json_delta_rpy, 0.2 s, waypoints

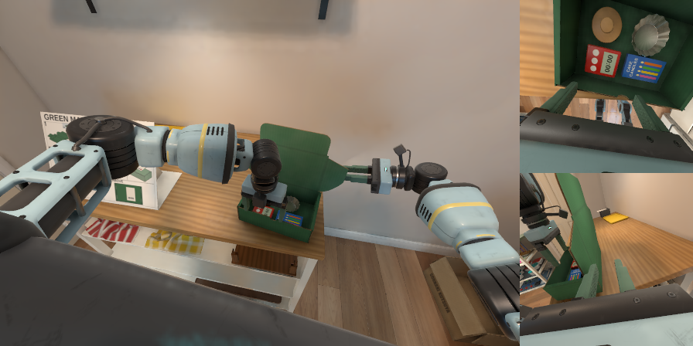R 612 -122 146, 12 96 -24, 99 -12 -1, 30. L 442 103 86, 0 0 -100, -11 -99 0, 100. Base. Head 15 44. Camera 96 22 592, 69 19 -69, 26 -97 0

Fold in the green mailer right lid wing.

{"right": {"position": {"x": -3.8, "y": 0.3, "z": 0.0}}, "left": {"position": {"x": -1.5, "y": 0.2, "z": -7.9}, "rotation": {"roll": 0.5, "pitch": 0.2, "yaw": 0.1}}, "base": {"forward": 0.1, "left": 0.0, "turn_left": 0.0}}
